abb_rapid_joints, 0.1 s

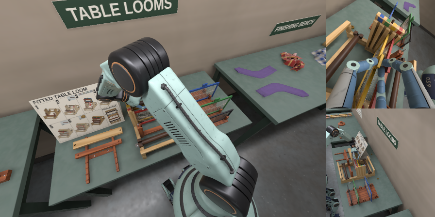R joints -20 40 92 -47 78 -124, 467 -1 215, -11 -77 -62, -99 16 -1, 12, tips 0 -16 146, 9 8 145, -12 8 145. Torso joints 278. Base. Head -31 54. Camera 35 172 778, 50 -30 -81, -52 -86 0
MoveAbsJ [-20.5,40.1,92.0,-46.9,78.3,-123.6], vmax, fine, tool0;
g_MoveTo 12.4;
Set_thumb [0.0,-15.8,146.0];
Set_index [9.4,7.7,144.6];
Set_middle [-11.9,8.4,144.8];
Set_torso [278.0];
Set_base [0.0,0.0,0.0];
Set_head [-31.2,54.2];

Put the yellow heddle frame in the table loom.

MoveAbsJ [-19.5,35.6,94.8,-47.1,78.9,-125.3], vmax, fine, tool0;
g_MoveTo 16.7;
Set_thumb [0.0,-17.3,145.5];
Set_index [11.5,8.6,145.0];
Set_middle [-16.2,10.7,146.0];
